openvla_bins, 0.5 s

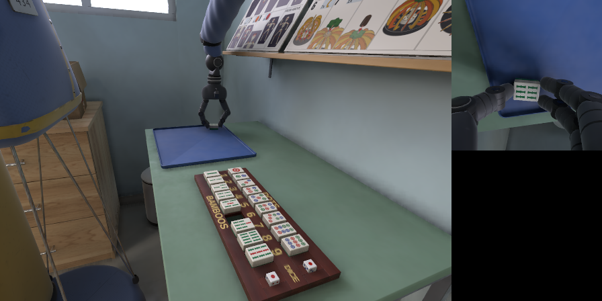R -55 -129 1056, -3 91 40, -99 2 -13, 36, tips 0 -30 177, 15 29 178, -15 28 179. Camera 1141, 3 -92 -40

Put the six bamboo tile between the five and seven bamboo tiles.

131 108 103 128 128 128 35 128 129 128 128 126 128 128 126 128
